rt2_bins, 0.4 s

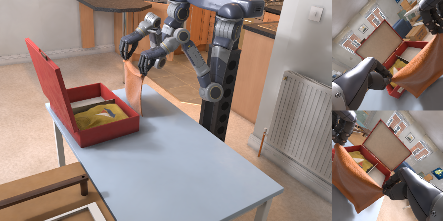R 463 -91 240, 28 -2 -96, 95 17 28, 0, tips 15 40 125, 22 52 126, 5 51 126, -13 47 122, -28 49 109. L 476 122 239, 28 -2 -96, -92 27 -28, 0, tips 14 -45 123, 21 -54 127, 5 -48 124, -13 -47 122, -27 -49 109. Base. Camera 1127 1302 776, -49 -73 -48, -85 53 6

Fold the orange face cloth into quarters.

0 127 126 133 128 127 123 255 128 128 128 128 128 128 128 128 128 128 128 128 128 128 128 131 126 134 128 126 125 255 128 128 128 128 128 128 128 128 128 128 128 128 128 128 128 128 128 128
